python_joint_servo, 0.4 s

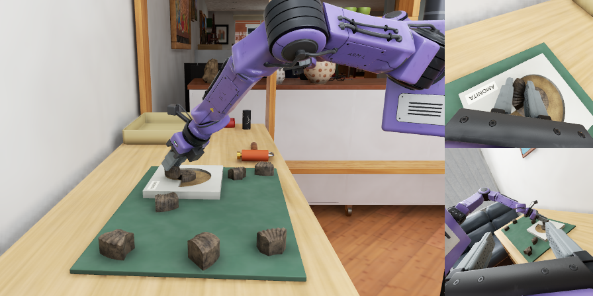R joints 139 59 26 104 47 -74 98, 487 -159 324, 1 100 -7, 98 -2 -18, 94. L joints 116 57 35 101 41 24 62, 627 317 72, 69 -14 -71, -20 -98 0, 24. Torso joints 698. Camera 25 1075 371, 49 -84 -26, -86 -50 0
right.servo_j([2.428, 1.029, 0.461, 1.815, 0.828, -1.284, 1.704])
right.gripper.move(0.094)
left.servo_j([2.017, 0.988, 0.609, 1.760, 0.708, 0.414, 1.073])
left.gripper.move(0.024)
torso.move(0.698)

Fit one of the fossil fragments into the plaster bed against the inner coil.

left.servo_j([1.944, 1.005, 0.697, 1.804, 0.522, 0.589, 1.228])
left.gripper.move(0.000)
